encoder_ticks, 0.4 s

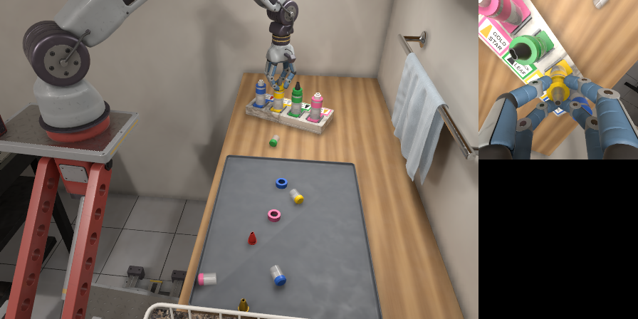R joints 45 56 76 0 48 -171, 663 -481 134, 0 0 -100, -58 81 0, 15, tips 19 -16 146, 18 16 146, -18 6 146, -18 -6 146. Torso joints 562. Base. Camera -582 -596 739, 78 17 -60, 20 -98 -1
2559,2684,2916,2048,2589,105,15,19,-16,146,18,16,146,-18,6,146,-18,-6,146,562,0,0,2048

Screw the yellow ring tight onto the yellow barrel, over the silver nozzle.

2561,2691,2903,2049,2598,603,0,18,-6,143,18,1,140,-18,-9,139,-18,8,139,562,0,0,2048
